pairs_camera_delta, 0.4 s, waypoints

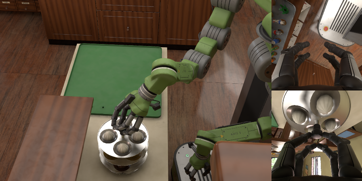R -57 122 1103, -58 71 40, 36 66 -66, 26, tips 19 -20 147, 18 22 147, -18 7 146, -18 -7 146. L 280 377 1458, 0 71 71, 90 -31 32, 39, tips 18 27 147, 18 -27 147, -18 -27 147, -18 27 147. Base. Camera 1889, 1 -71 -71

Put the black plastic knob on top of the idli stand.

R: position x=+0 y=+0 z=+0 rotation rx=-0.3 ry=+0.3 rz=+0.1 grip=+20 thumb thumb_x=+0 thumb_y=-9 thumb_z=+0 index index_x=+0 index_y=+10 index_z=+0 middle middle_x=+0 middle_y=+20 middle_z=+0 ring ring_x=+0 ring_y=-19 ring_z=+0 | L: position x=+0 y=+0 z=+0 grip=+1 thumb thumb_x=+0 thumb_y=+0 thumb_z=+0 index index_x=+0 index_y=-1 index_z=+0 middle middle_x=+0 middle_y=-1 middle_z=+0 ring ring_x=+0 ring_y=+0 ring_z=+0 | base forward=+0 left=-1 turn_left=+0.0
